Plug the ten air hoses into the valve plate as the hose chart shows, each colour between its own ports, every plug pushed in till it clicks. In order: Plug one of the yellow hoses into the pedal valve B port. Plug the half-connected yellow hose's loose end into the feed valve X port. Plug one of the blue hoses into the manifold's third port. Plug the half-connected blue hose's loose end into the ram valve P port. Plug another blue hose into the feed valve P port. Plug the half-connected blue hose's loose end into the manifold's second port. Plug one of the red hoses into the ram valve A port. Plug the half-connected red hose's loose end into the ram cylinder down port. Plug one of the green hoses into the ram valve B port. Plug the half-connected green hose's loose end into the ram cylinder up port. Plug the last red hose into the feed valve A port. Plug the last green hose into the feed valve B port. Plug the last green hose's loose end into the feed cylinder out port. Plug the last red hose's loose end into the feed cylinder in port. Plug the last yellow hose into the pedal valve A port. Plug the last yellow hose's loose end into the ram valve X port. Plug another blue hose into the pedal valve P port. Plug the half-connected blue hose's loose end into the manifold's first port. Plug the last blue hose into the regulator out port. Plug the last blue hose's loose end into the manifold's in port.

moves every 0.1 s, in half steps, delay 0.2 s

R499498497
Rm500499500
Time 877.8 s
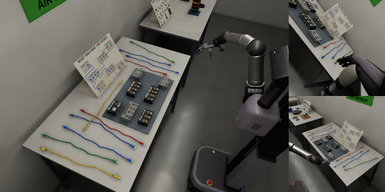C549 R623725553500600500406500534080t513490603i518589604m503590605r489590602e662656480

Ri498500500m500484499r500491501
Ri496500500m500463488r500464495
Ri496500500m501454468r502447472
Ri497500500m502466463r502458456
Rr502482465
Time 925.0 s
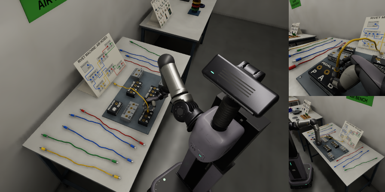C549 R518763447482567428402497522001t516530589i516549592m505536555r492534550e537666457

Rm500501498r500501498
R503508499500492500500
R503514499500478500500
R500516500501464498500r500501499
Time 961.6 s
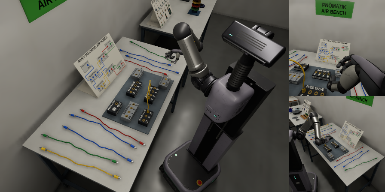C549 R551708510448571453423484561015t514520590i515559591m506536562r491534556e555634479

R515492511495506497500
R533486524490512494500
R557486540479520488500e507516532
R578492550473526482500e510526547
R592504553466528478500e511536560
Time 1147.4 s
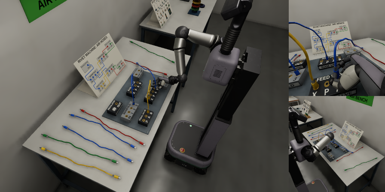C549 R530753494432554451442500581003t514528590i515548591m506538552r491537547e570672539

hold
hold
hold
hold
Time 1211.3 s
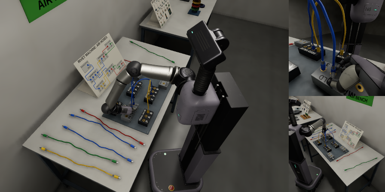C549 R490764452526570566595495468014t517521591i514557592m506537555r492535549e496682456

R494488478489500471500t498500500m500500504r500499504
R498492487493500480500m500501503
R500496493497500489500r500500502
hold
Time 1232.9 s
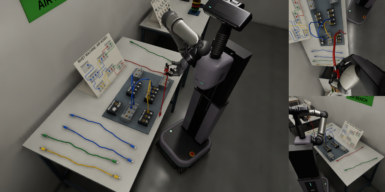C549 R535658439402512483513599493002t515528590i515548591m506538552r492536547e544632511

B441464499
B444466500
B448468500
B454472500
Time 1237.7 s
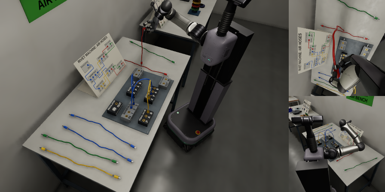C549 R503676545415524454517597520001t516529589i515548591m506538553r492536547e557679618

R472584456556496507500
R482586455555494509500e462476446
R489586455554490511500
R495586453553488512500t501519489i505479481m500500499r500501499
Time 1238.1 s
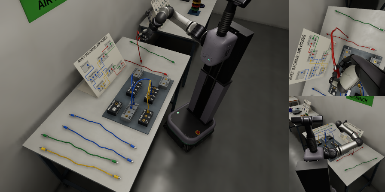C549 R497692538415536463513584553001t515529589i516548591m506538553r492536547e552673609

R498584455554484515500t500515493i504482486m500501498
R500582456554482515500t499511496i503485489r500501498
R503580460554480515500t500509497i503487491r500500499
R503578463555478513500m500499501
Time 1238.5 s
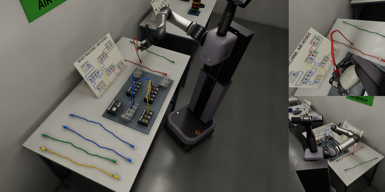C549 R496706531415540467501564577003t514528590i516548591m506539551r492537546e545670599

R506578466553474512500
R509576468554472511500
R511576469552468510500t501511495r500500501
R513576473552466507500
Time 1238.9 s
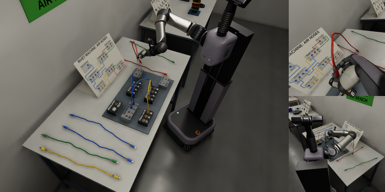C549 R496718526416544468487541590003t514527590i515548591m506538552r492537545e541670587

R513578473550466506500
R513582473546464504500
R513588470540466503500
R511594469530468501500e488538445
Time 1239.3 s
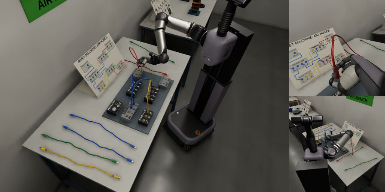C549 R499734520422551465465510593003t515527590i515547591m506538552r492537546e538671576

R509594468516474500500e490544450
R505586471506482501500e491548460
R503570474t501514493i504486489
R503544483t501517491i504483487
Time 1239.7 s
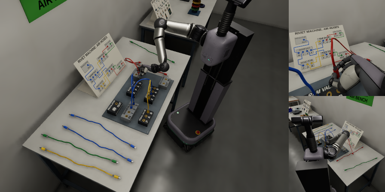C549 R499749515426555460452500588003t515527590i515547591m506538552r492537546e536678567

Rt501518490i504483486
Rt502519490i505481486
hold
hold
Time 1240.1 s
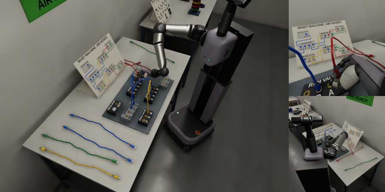C549 R500753514426554459452500588002t515528590i515548591m506538552r492537546e536682564

hold
hold
hold
hold
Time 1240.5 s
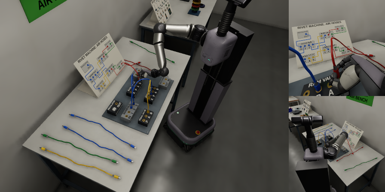C549 R500753514427554459452500588002t515528590i515547592m506538552r492537546e536682564

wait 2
R490510490503500506500
R478520478505500512500
R469530470506500517500
R467530469504500516500
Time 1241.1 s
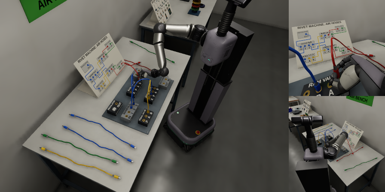C549 R498755513425553460452498588002t515528590i515547592m506538552r492537546e536683562

R478522478
Rt502521488i505479482
R499500497501500503500
R503498499t502520490i505480484
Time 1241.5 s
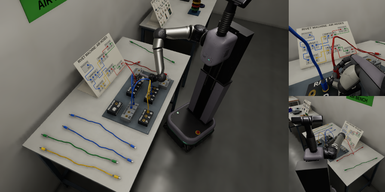C549 R493759509421548461452493588002t515528590i515547592m506538552r492537546e537688555

Rt502515493i504484487
Rt501512495i503486490
hold
hold
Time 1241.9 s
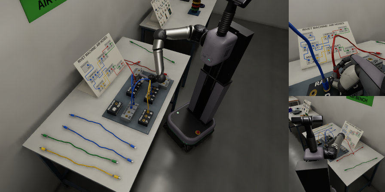C549 R493759509421548461452492588002t515528590i515547592m506538552r492537546e537688555

hold
hold
hold
hold
hold
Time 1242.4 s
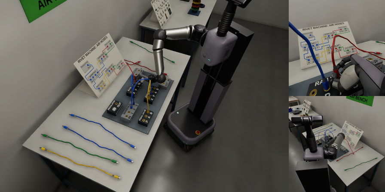C549 R493759509421548461452492588002t515528590i515547592m506538552r492537546e537688555

hold
hold
hold
hold
hold
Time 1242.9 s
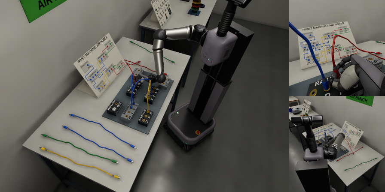C549 R493759509421548461452492588002t515528590i515547592m506538552r492537546e537688555

hold
hold
hold
hold
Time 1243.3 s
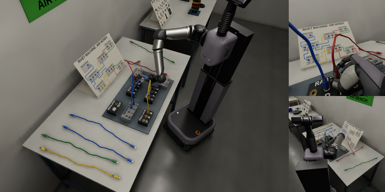C549 R493759509421548461452492588002t515528591i515547592m506538552r492537546e537688555

hold
hold
hold
hold
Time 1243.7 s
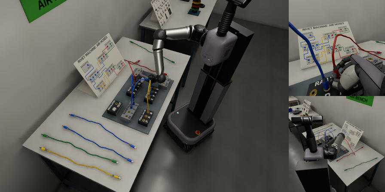C549 R493759509421548461452492588002t515527591i515547592m506538552r492537546e537688555

hold
hold
hold
hold
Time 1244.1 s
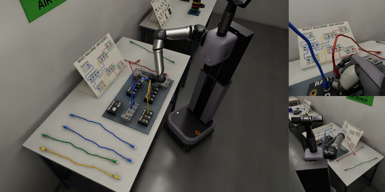C549 R493759509421548461452492588002t515527591i515547592m506538552r492537546e537688555

R502498501
R502500501502500501500
R502502501
R502506501
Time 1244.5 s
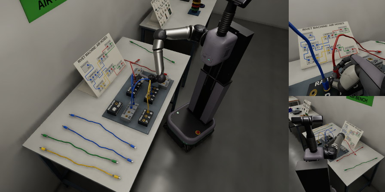C549 R493759509421548461452492588002t515527591i515547592m506538552r492537546e537688555

R502506501
R502506501
R503502499
R506502497
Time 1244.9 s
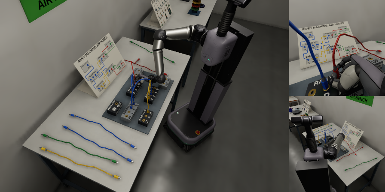C549 R493760509421548462452492588002t515527591i515547592m506538552r492537546e537689554

R506504497
R505506499
R504504500
hold
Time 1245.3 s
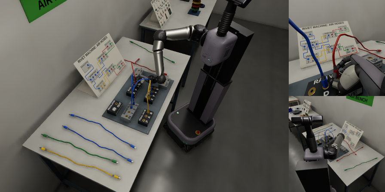C549 R494761509421548462452492588002t515527591i515547592m506538552r492537546e537690554

hold
hold
hold
Rt502516492i504484488
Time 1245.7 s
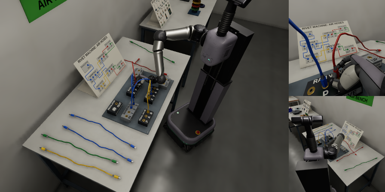C549 R494761509421548462452492588002t515527591i516547592m506538552r492537546e537690554

Rt502517491i504483487
Rt502518490i504482486
Rt503519489i505481485
hold
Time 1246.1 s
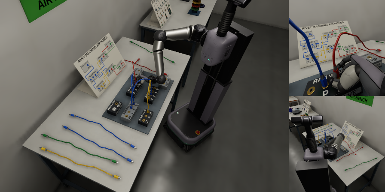C549 R494761509421548462452492588002t515528590i516547592m506538552r492537546e537690554

R503500499501500498500
R503504499504500486500t502521487i505479482
R505508499506500474500t503524485i506478480
R505510499509502464500t503526483i506476477
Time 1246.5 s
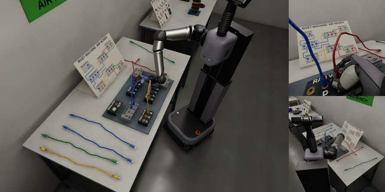C549 R494761509422549462452492588002t515528590i515547592m506538552r492537546e537690554

R505512499510500462500
R505510499509490473500t503525483
R505506499506482485500
hold
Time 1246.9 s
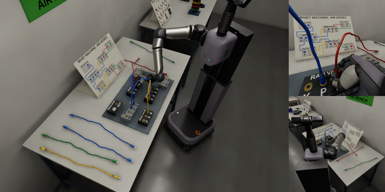C549 R494763509433565465451497587001t516529590i516548592m506538552r492537546e536686557

R507506500502490497500
hold
hold
hold
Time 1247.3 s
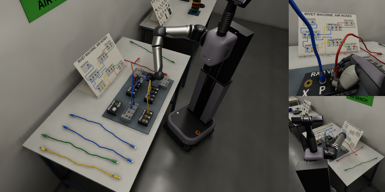C549 R494763509437567461445497583001t517529590i516548592m506538552r492537546e536685559

hold
hold
hold
R505502499t501518489i504482486
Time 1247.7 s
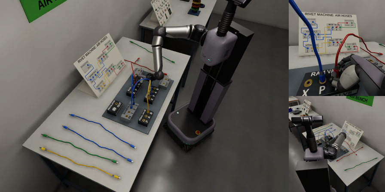C549 R494763509437567461445496583002t517529590i516548592m506538552r492537546e536685559

R503498499500502500500t500504498i501495497
R505496499500510500500t500499500i500501500
R507492495498516499500t500498500i500502500
R507492495498516499500t500497500i500503500
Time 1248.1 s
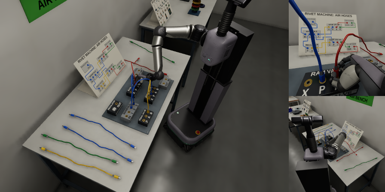C549 R494763509436567462446497584003t517527591i516549592m506538552r492537546e536685559

Rt500497500
Rt500498500
Rt500500499i500501500
Rt500501500
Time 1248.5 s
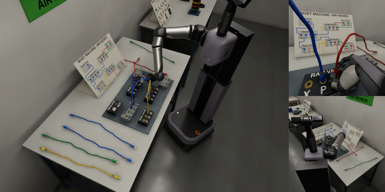C549 R495762509434567466452498588008t516524591i516552592m506538552r492537546e536685557

hold
Rm500500502r500499501
Rt499500500i499501499m500499505r500498505
Rm500500506r500498506
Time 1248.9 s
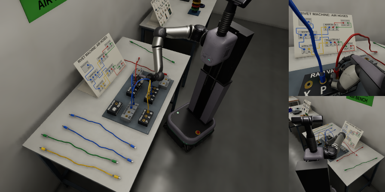C549 R495762509434567466452498588007t516525591i516553592m506538552r492536547e536685557

Rt498500500i499500500m499500505r500498506
Rm499500505r500499504
Rt499505500i500495500m500499504r500500503
Rr500500502
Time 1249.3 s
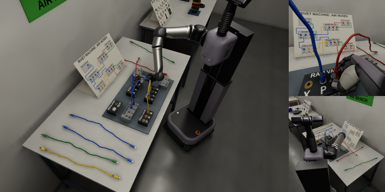C549 R495762509434567466452498588007t515525590i515553592m505537560r492534554e536685557

Ri501495500
Rt501503498i501495498
Rt502513492i503486491m500500498r500500498
Rt503522484i505478482m500500497
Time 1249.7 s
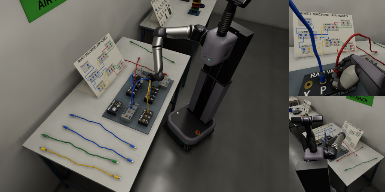C549 R495762509434567466452498588002t514528591i515550592m506536562r492534555e536685557

R503500499t504525481i506477480r500500497
R503506502t504526480i506475479m500500497
R503508502r500500498
Rm500500497r500500498
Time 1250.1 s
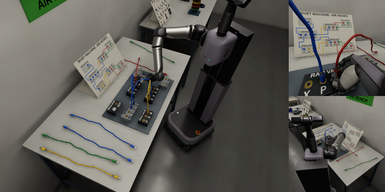C549 R495763509434567466452498588002t515529591i515550592m506536558r492534552e536686557

Rr500500498
R503508499
Rm500500498r500500498
hold
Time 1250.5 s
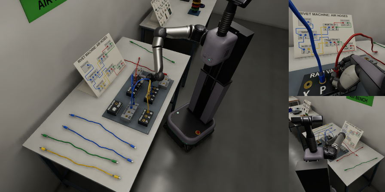C549 R495763509434567466452497588001t516529591i515550592m506536556r492534550e536686557

hold
Rm500501499r500501499
hold
hold
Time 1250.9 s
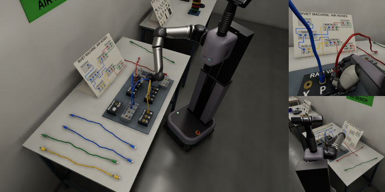C549 R495763509434567466452497588001t516529591i515550592m506537554r492534549e536686557

R503516499501484498500m500501499r500501499
R503522502501470498500
R503522502501456498500
R503520502501452498500
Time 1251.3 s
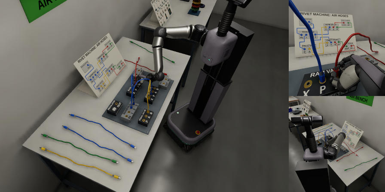C549 R495763509436567462446497584002t518530591i515550592m506538553r492535548e536685558

R502518501501450498500
R502516501501456498500
R504514500501482498500
R505514499501512498500
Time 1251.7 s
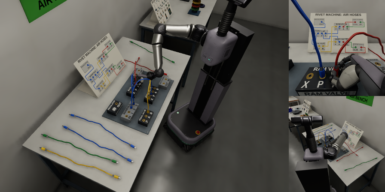C549 R495764509449566445424497565001t519530590i515550591m506538553r492536547e536683566

R508514498499534497500
R508514498499542497500
R508514498499532497500
Rt498524482r500501499
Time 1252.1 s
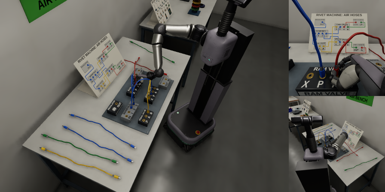C549 R495764509442566452434497575001t519531590i516550591m506538553r492536547e536684562

R507514500
hold
hold
hold
